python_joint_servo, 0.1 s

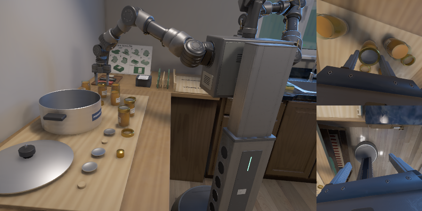R joints 139 28 -97 131 -71 43 -161, 352 -161 336, 0 0 -100, 0 -100 0, 110. L joints -52 138 -28 73 2 44 -57, 459 703 109, 1 1 -100, -17 -99 -1, 58. Torso joints 748. Base. Camera -896 620 508, 91 -20 -37, -19 -98 7
right.servo_j([2.433, 0.484, -1.695, 2.293, -1.232, 0.750, -2.818])
right.gripper.move(0.110)
left.servo_j([-0.915, 2.415, -0.495, 1.276, 0.029, 0.761, -1.002])
left.gripper.move(0.058)
torso.move(0.748)
base.move(0.000, 0.000, 0.000)

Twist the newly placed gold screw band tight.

right.servo_j([2.433, 0.480, -1.695, 2.287, -1.234, 0.752, -2.821])
left.servo_j([-0.934, 2.408, -0.503, 1.252, 0.070, 0.781, -1.496])
left.gripper.move(0.046)
